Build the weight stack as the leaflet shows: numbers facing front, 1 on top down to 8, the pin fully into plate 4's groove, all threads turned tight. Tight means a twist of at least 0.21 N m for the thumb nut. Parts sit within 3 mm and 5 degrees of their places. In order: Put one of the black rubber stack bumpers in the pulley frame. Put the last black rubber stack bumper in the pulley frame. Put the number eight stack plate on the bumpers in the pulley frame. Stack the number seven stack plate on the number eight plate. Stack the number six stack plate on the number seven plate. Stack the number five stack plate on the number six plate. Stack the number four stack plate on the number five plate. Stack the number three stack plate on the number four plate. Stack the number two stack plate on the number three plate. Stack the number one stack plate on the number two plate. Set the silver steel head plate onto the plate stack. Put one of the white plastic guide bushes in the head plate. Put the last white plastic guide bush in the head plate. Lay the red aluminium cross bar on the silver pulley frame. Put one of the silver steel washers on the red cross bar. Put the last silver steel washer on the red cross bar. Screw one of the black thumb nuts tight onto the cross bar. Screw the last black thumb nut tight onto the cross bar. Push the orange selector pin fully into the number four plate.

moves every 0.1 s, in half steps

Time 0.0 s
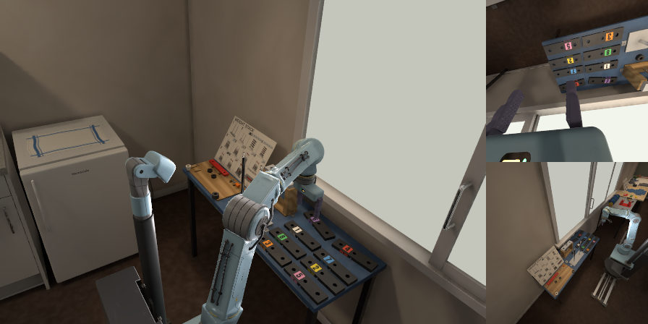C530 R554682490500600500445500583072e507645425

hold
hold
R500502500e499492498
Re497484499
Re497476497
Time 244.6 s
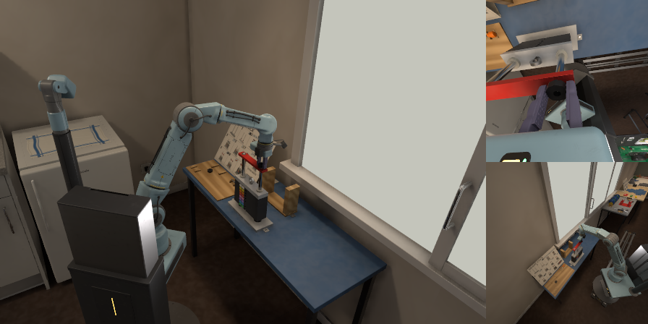C530 R529699578501600500560500420028e453631552

R492498492500570500500
R496498495500538500500
R498498496500522500500
R498498496501520502500
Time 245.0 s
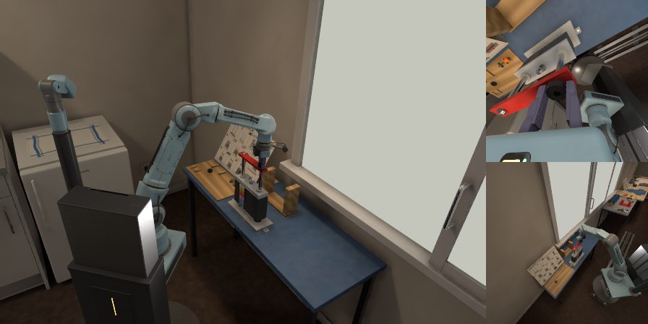C530 R528699577500600500525500403028e451631554

R498498496501520502500
R497498497500520500500
R497498497500522500500
R497498497500520500500
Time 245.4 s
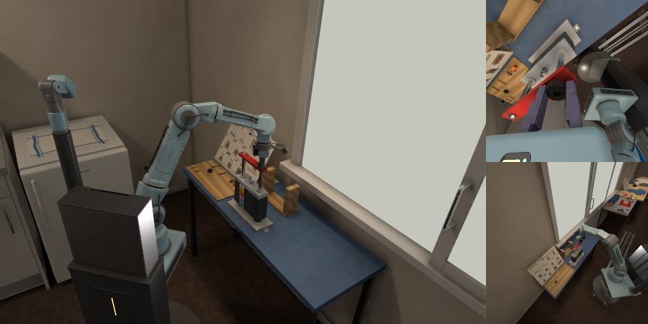C530 R527699577500600500509500400028e450631555

R499498498500512500500
R499498498500508500500
R499498498500506500500
R499498498500506500500
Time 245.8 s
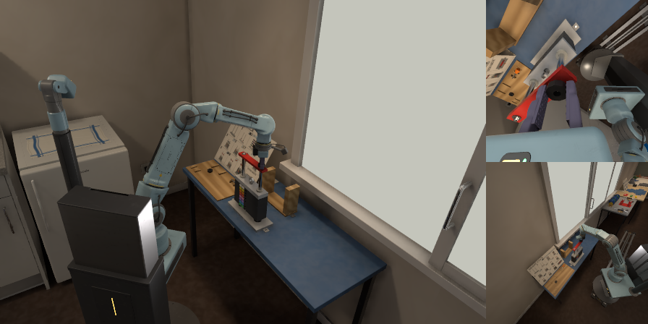C530 R527699577500600500503500400028e450631555

R499498498500506500500
R499498498500506500500
hold
hold
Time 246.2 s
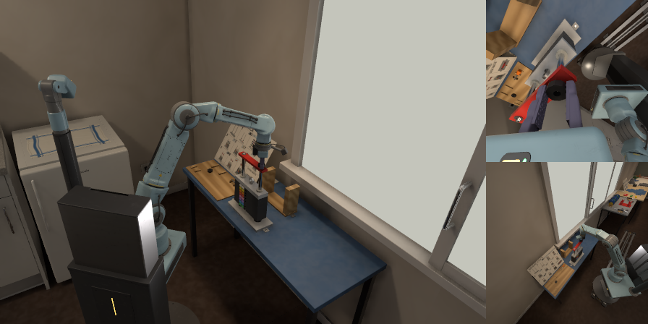C530 R527699577500600500500500400028e450631555

R500498494500500500511
R502498488500492500500e500502504
R508498492501456502500
R514502503501418502500
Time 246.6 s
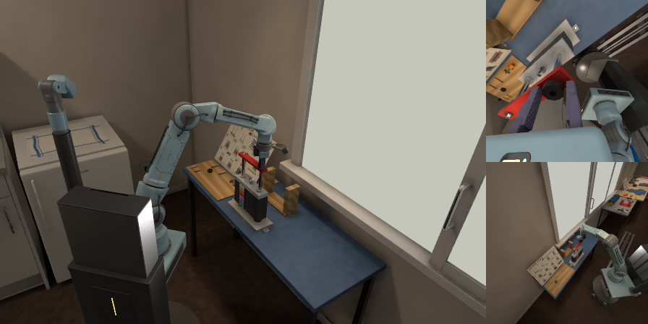C530 R528699576500600500522500403040e450632555

R517502504500400500500
R515500509500396500500
R512500512500394500500
R511500515500394500500
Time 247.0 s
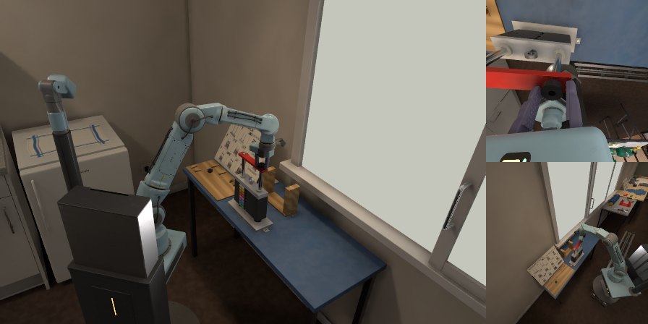C530 R530699577500600500578500438040e455632552

R507500517500394500500
R505500517500396500500
R501500517500396500500
R496500517500396500500
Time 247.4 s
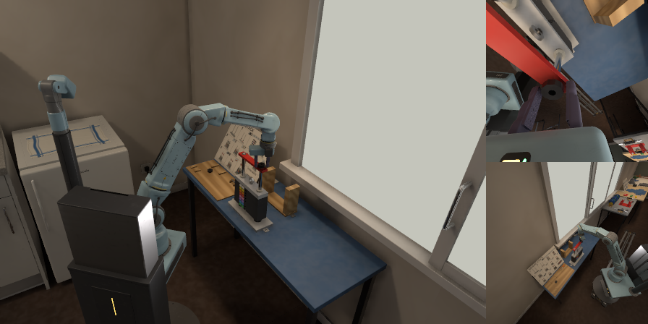C530 R531699581500600500599500512040e458633550

R494500516498396501500
R493500514498402501500e510500483
R495502509501440502500e507498486
R499500503501478502500e504498494
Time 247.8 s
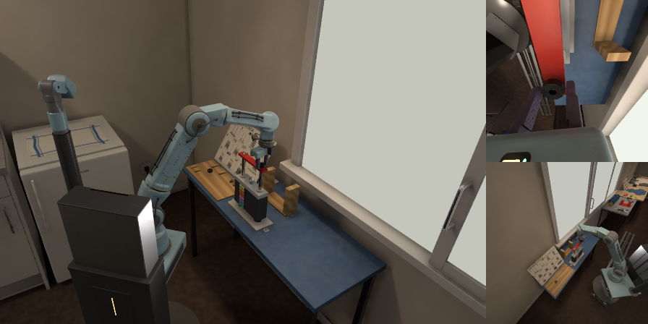C530 R530699584500600500571500571040e459633547

R499500503500496500500
R500500500
hold
hold
hold
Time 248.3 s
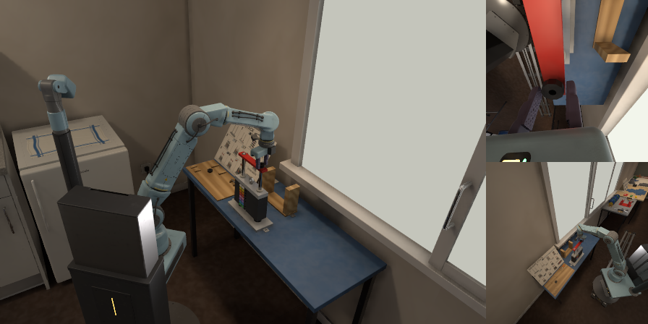C530 R530699584500600500570500571040e460632547

R497500497500502500491
R493500494500502500460
R493500494500500500500
hold
